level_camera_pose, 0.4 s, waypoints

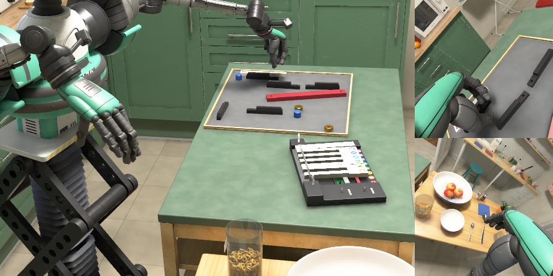R -207 576 1098, 1 100 0, 89 -1 -45, 96, tips 15 -12 123, 21 106 124, 4 106 125, -13 107 122, -28 104 102. L 192 826 2122, 1 100 0, -56 1 -83, 20, tips 15 -29 124, 24 -64 126, 7 -65 125, -10 -40 66, -21 -39 60. Base. Camera 915, -2 46 89, 100 4 0
R448644524501600500589499455096t500500500i500500500m500500500r500500500l500500500 L548707780501600500444501417020t500500500i500500500m500500500r500500500l500500500 B500500500

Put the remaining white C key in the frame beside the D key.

L547711800501600501473501404021t500501500
